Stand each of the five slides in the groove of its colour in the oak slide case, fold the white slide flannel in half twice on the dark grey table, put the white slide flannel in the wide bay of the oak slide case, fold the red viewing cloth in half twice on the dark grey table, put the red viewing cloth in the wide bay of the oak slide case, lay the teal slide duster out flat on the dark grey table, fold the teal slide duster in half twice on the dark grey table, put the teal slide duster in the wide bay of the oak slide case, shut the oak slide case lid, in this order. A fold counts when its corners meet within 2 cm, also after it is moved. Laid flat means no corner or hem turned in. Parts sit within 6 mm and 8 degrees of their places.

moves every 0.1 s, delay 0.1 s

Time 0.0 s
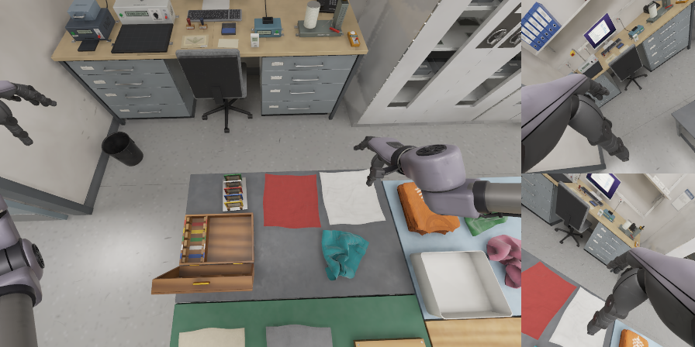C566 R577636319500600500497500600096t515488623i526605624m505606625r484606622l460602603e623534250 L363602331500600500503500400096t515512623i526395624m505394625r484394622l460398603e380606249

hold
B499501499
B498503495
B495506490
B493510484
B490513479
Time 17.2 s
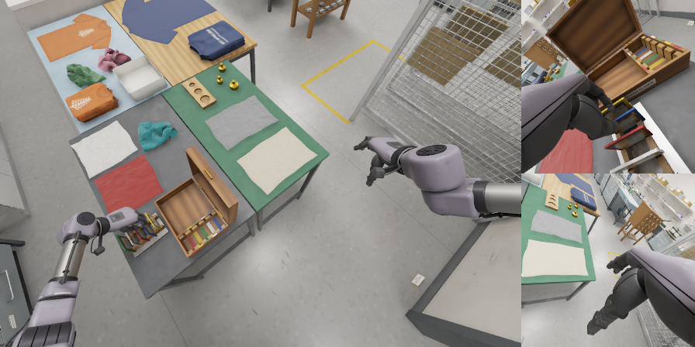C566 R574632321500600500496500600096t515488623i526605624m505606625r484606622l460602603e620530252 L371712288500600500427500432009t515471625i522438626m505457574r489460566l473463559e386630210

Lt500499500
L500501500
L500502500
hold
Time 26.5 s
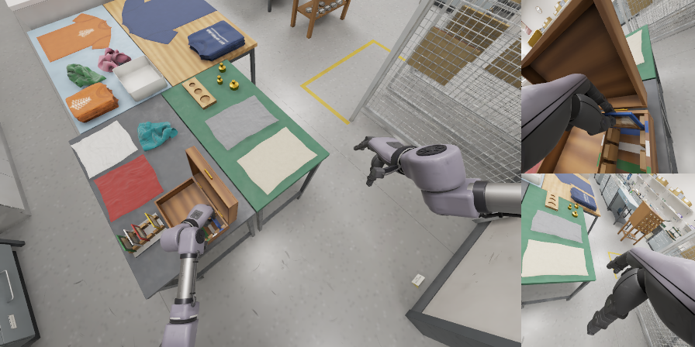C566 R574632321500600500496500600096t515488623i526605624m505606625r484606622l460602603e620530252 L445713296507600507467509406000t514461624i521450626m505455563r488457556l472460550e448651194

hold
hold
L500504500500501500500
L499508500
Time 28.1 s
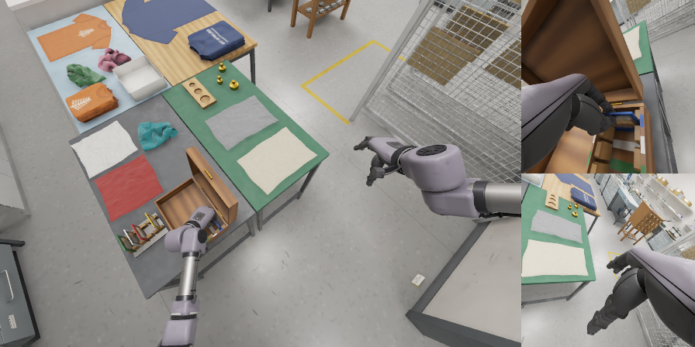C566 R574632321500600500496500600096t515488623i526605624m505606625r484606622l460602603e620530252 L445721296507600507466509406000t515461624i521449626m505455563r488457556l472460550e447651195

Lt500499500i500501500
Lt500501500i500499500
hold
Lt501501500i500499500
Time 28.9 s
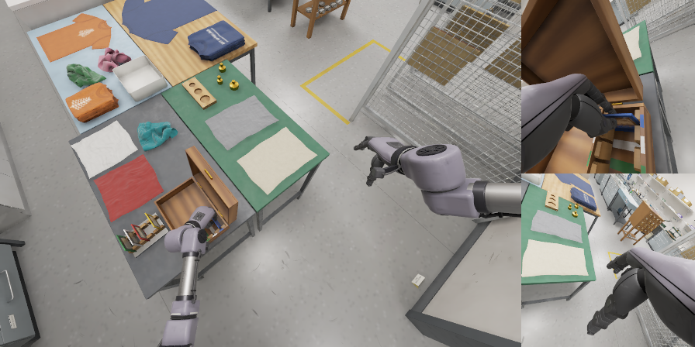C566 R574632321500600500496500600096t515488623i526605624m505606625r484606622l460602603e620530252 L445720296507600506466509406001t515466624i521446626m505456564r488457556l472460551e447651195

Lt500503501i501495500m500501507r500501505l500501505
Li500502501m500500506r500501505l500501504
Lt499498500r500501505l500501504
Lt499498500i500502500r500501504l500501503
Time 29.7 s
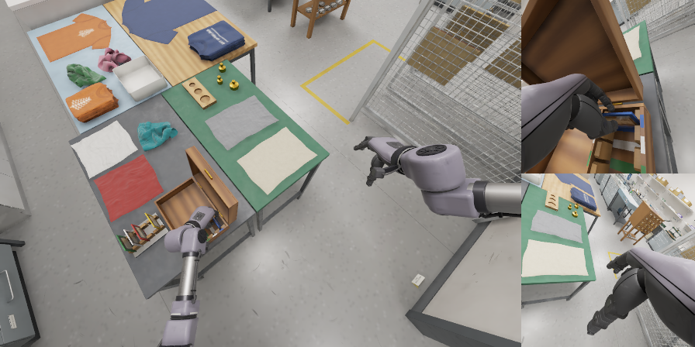C566 R574632321500600500496500600096t515488623i526605624m505606625r484606622l460602603e620530252 L445720296507600506466509406007t515469625i522438626m505457574r489460566l473462559e447651195

hold
L500498500
L500494500
L500489500
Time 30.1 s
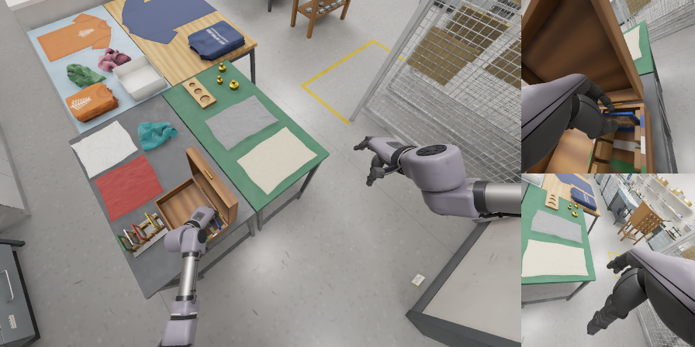C566 R574632321500600500496500600096t515488623i526605624m505606625r484606622l460602603e620530252 L445720296507600507466509406007t515469625i522438626m505457574r489460566l473462559e447651195

L500484500
L497482499
L490484498
L482486496
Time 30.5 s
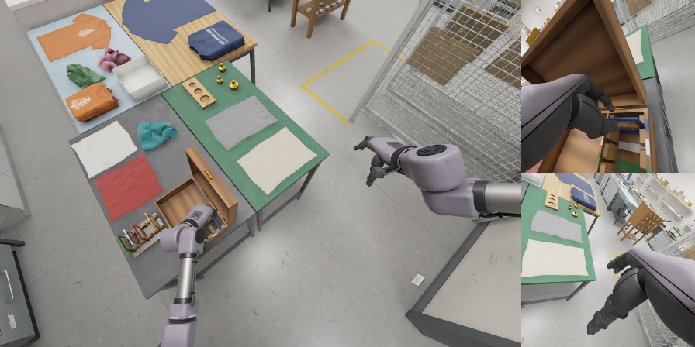C566 R574632321500600500496500600096t515488623i526605624m505606625r484606622l460602603e620530252 L444713296507600507466509406007t515469625i522438626m505457574r489460566l473462559e447651194

L476487495500499500500
L473489495
L470492494
L467494493
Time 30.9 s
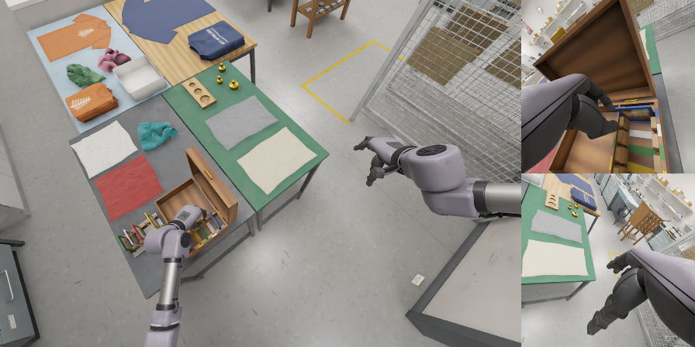C566 R574632321500600500496500600096t515488623i526605624m505606625r484606622l460602603e620530252 L434708294507600507467509406007t515469625i522438626m505457574r489460566l473462559e437651190

L464495492500499500500
L462495492
L461496492
L458496492500499500500
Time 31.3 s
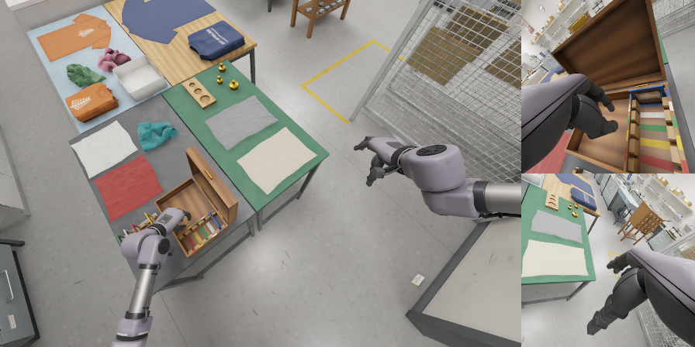C566 R574632321500600500496500600096t515488623i526605624m505606625r484606622l460602603e620530252 L418706290507600507468509406007t515469625i522438626m505457574r489460566l473462559e419647186

L457498491
L458499492
L457500491500499500500
L457501492
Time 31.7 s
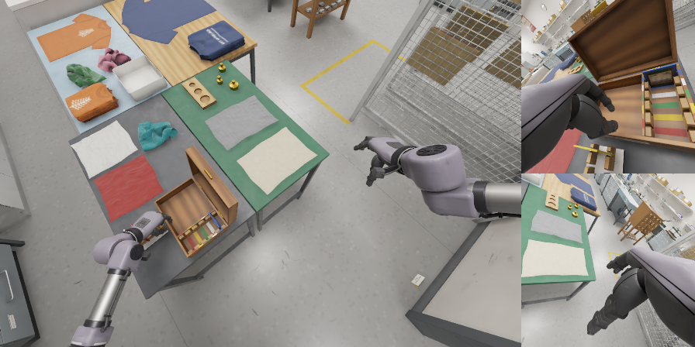C566 R574632321500600500496500600096t515488623i526605624m505606625r484606622l460602603e620530252 L400705286507600507469509405007t515469625i522438626m505457574r489460566l473462559e399637184

L457503491500499500500
L458502492
L460503491
L462504492500499500500
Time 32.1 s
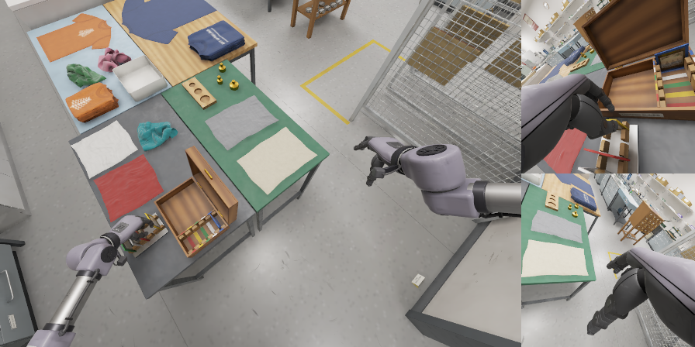C566 R574632321500600500496500600096t515488623i526605624m505606625r484606622l460602603e620530252 L381706282507599507470509405007t515469625i522438626m505457574r489460566l473462559e384626185

L465505493
L467506493
L471507494
L474509495500499500500
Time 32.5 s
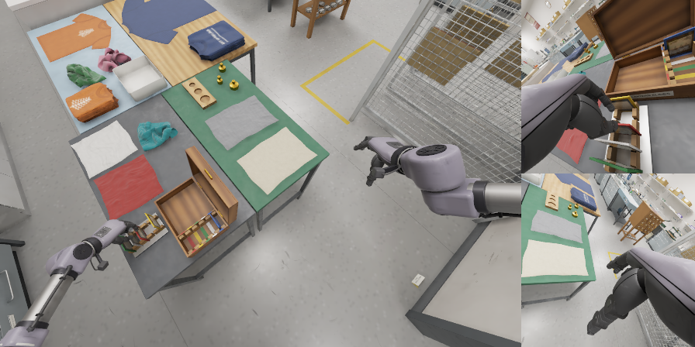C566 R574632321500600500496500600096t515488623i526605624m505606625r484606622l460602603e620530252 L366708279507599507471509405007t515469625i522438626m505457574r489460566l473462559e377619188

L477512495
L483513496
L491513498
L498513500
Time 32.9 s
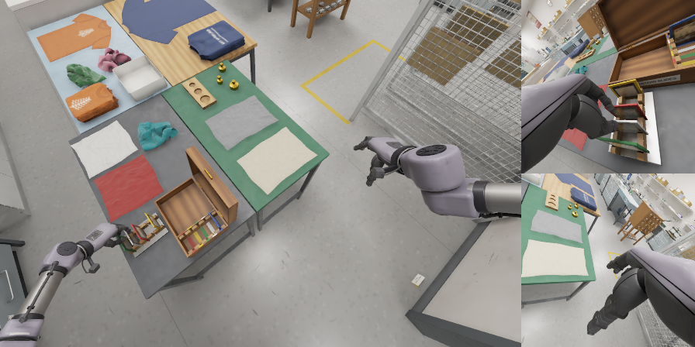C566 R574632321500600500496500600096t515488623i526605624m505606625r484606622l460602603e620530252 L357713277507599507471509405007t515469625i522438626m505457574r489460566l473462559e377620193

L500513500
L500511500
L501509500
L501507500
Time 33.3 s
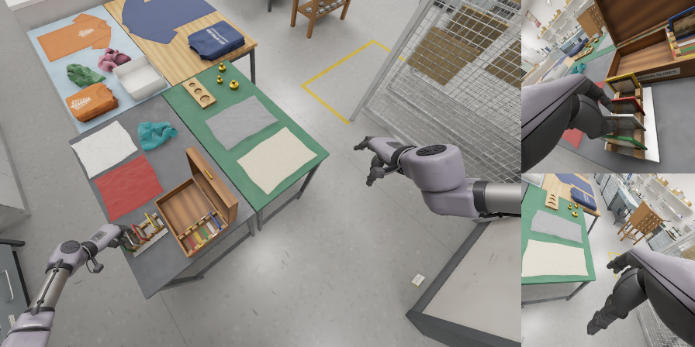C566 R574632321500600500496500600096t515488623i526605624m505606625r484606622l460602603e620530252 L357718277507599507471509405007t515469625i522438626m505457574r489460566l473462559e380624197

L500506500
L500503500
L500501500
hold
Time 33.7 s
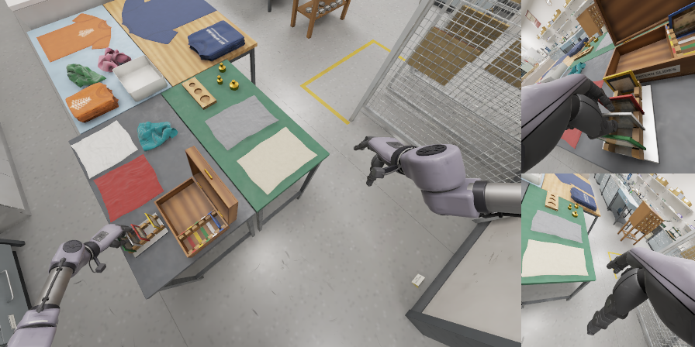C566 R574632321500600500496500600096t515488623i526605624m505606625r484606622l460602603e620530252 L358720277507599507471509405007t515469625i522438626m505457574r489460566l473462559e381626198

hold
Lt500499500i500501500
Lt500495500i499505500
Lt500494500i499506500
Lt500494500i499506500
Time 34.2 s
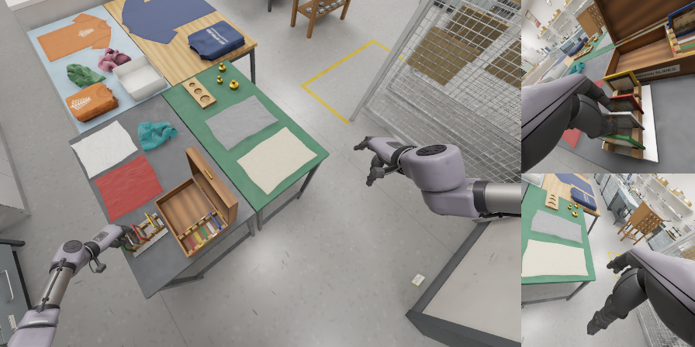C566 R574632321500600500496500600096t515488623i526605624m505606625r484606622l460602603e620530252 L358720277507599507471509405005t515468625i522439626m505457574r489460566l473462559e381626198

Lt500495500i499506500
Lt500495500i499506500
Lt500495500i499505499
Lt501495498i500507497m500500499
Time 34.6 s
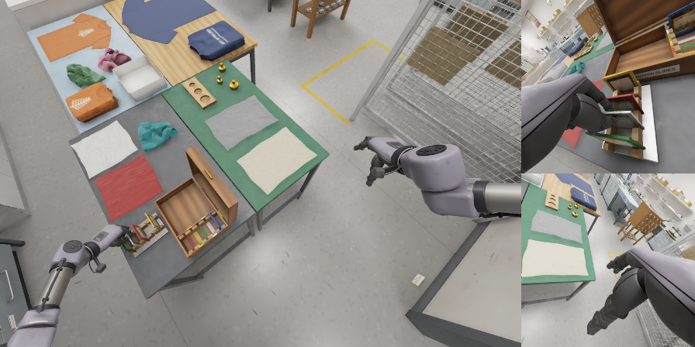C566 R574632321500600500496500600096t515488623i526605624m505606625r484606622l460602603e620530252 L358720277507599507471509405000t515462625i521445626m505457574r489460566l473462559e381626198

Lt502489495i499512494m500500497r500500498l500500498
Lt503483493i499518492r500500497
Lt503482493m500500497r500500497l500500497
Li499516493m500500497r500500497
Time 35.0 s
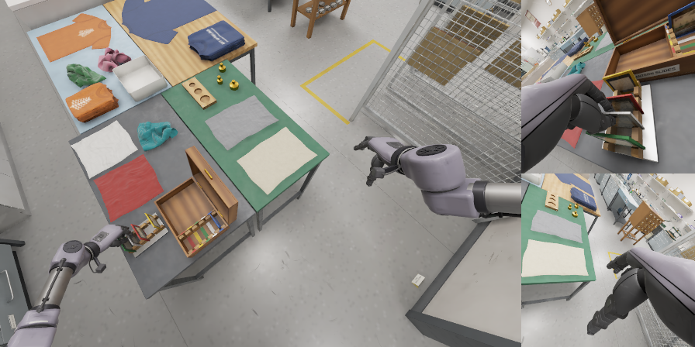C566 R574632321500600500496500600096t515488623i526605624m505606625r484606622l460602603e620530252 L358720277507599507471509405000t514460624i521448625m505457572r489460564l473462558e381626198

L500498500m500500497r500500497l500500498
L500495500m500500497r500500497l500500498
L499491500
L499488501m500500497r500499497l500499498
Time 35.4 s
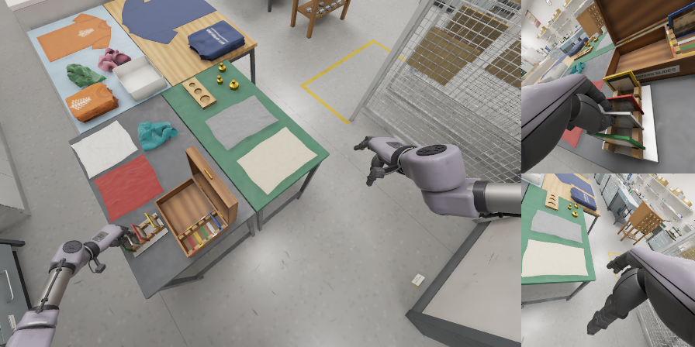C566 R574632321500600500496500600096t515488623i526605624m505606625r484606622l460602603e620530252 L358719277507599507471509405000t513460624i521449625m505457568r489460560l473462555e381625197

L500484500
L500480500t505483493m500500497r500499498l500499498
L499477500
L499474500m500499498r500499499l500499498
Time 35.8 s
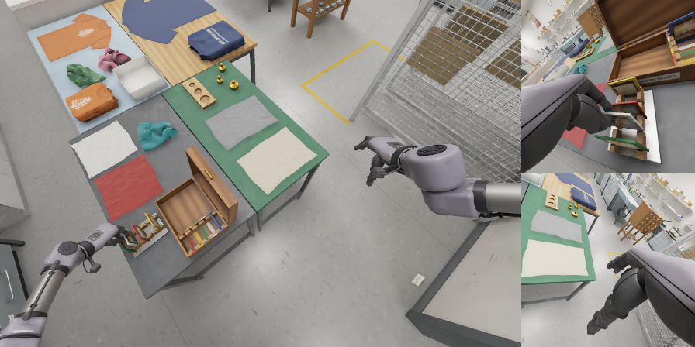C566 R574632321500600500496500600096t515488623i526605624m505606625r484606622l460602603e620530252 L357713277507600507471509405000t513460624i521449625m505457565r488459557l473461553e377620194

L500472500
L501473500
L504476501
L509480502
